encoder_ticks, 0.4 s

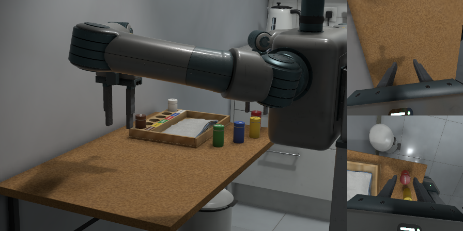R joints 76 93 -77 139 90 -89 -47, 341 -453 838, 0 0 -100, -100 -4 0, 58. L joints 104 36 -97 110 100 -87 -15, 558 154 906, 0 0 -100, -100 -4 0, 58. Torso joints 582. Base. Camera -316 1546 1365, 43 -86 -26, -89 -45 1
2917,3108,1175,3625,3075,1033,1515,58,3226,2463,939,3302,3191,1063,1876,58,582,0,0,2048

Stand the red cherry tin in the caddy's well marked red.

2879,3107,1144,3622,3024,1081,1516,58,3228,2505,941,3328,3190,1054,1862,58,582,0,0,2048
